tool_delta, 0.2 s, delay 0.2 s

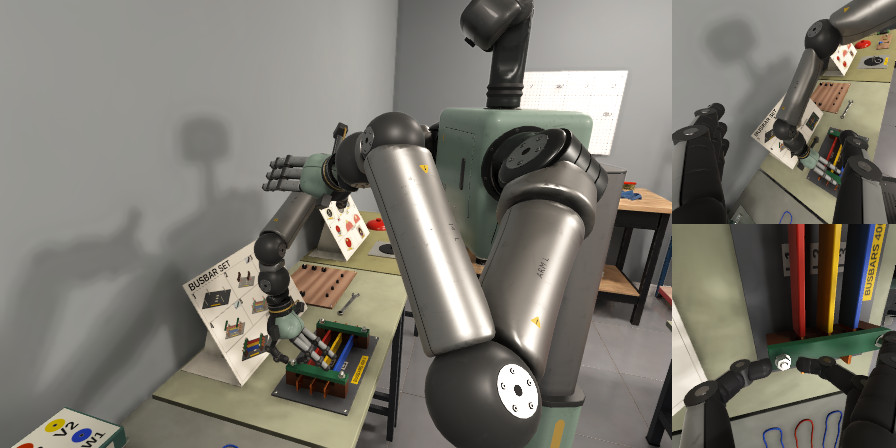R -104 644 837, 18 98 -6, 93 -19 -33, 24, tips 0 -21 129, 23 103 129, 0 20 130, -23 103 129. L -53 167 733, -39 37 84, 88 42 22, 126, tips 0 76 145, 23 -74 147, 0 -74 147, -23 -74 147. Base. Camera 1548, 0 31 95, 100 -1 0

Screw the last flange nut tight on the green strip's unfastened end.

R500500499505515409490t500505500i500500500m500493500r500499500 L500500499 B500500500
